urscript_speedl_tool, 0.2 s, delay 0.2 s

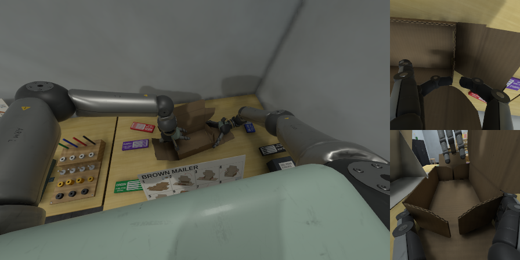R 80 716 408, -91 23 -35, -36 1 93, 126, tips 0 -87 138, 23 84 140, 0 82 141, -23 82 141. L -127 648 337, -7 98 17, -93 -1 -36, 11, tips 0 17 129, 23 -88 140, 0 -12 130, -23 -87 141. Base. Head -12 58. Camera 1535, 0 85 53, 100 0 0

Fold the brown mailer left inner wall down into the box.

speedl(in_tool([0.001, -0.001, 0.001, 0.00, 0.00, 0.00]), a=5) # right
rq_move(0) # right
set_thumb([0.000, 0.015, 0.008]) # right
set_index([0.000, 0.000, 0.000]) # right
set_middle([0.000, -0.011, 0.004]) # right
set_ring([0.000, -0.018, 0.008]) # right
speedl(in_tool([0.013, 0.102, -0.046, 0.69, 0.08, -0.13]), a=5) # left
rq_move(209) # left
set_thumb([0.000, 0.013, -0.001]) # left
set_index([0.000, -0.028, -0.024]) # left
set_middle([0.000, -0.011, 0.000]) # left
set_ring([0.000, -0.010, -0.008]) # left
set_base([0.000, 0.000, 0.00])
set_head([0.00, 0.00])
